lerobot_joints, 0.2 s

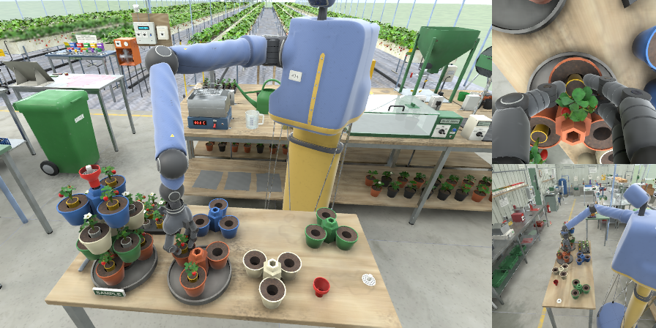R joints 94 19 -124 78 -59 10 -29, 877 -118 120, 0 0 -100, -100 0 0, 24, tips 0 -24 177, 15 23 178, -15 22 178. Torso joints 933. Base. Camera 1279 432 895, -70 -47 -54, -56 83 1
{"j1.pos": 93.9, "j2.pos": 18.7, "j3.pos": -124.1, "j4.pos": 77.6, "j5.pos": -58.6, "j6.pos": 10.1, "j7.pos": -29.2, "grip.pos": 15, "thumb_x.pos": 0.0, "thumb_y.pos": -23.5, "thumb_z.pos": 176.6, "index_x.pos": 15.2, "index_y.pos": 22.9, "index_z.pos": 178.3, "middle_x.pos": -15.2, "middle_y.pos": 22.1, "middle_z.pos": 178.3, "t1.pos": 932.8, "forward.pos": 0.0, "left.pos": 0.0, "turn_left.pos": 0.0}

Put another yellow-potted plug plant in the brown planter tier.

{"j1.pos": 93.9, "j2.pos": 18.7, "j3.pos": -124.1, "j4.pos": 77.6, "j5.pos": -58.6, "j6.pos": 10.0, "j7.pos": -29.2, "grip.pos": 6, "thumb_x.pos": 0.0, "thumb_y.pos": -18.6, "thumb_z.pos": 175.1, "index_x.pos": 15.2, "index_y.pos": 18.2, "index_z.pos": 177.1, "middle_x.pos": -15.2, "middle_y.pos": 17.2, "middle_z.pos": 176.9, "t1.pos": 932.8, "forward.pos": 0.0, "left.pos": 0.0, "turn_left.pos": 0.0}
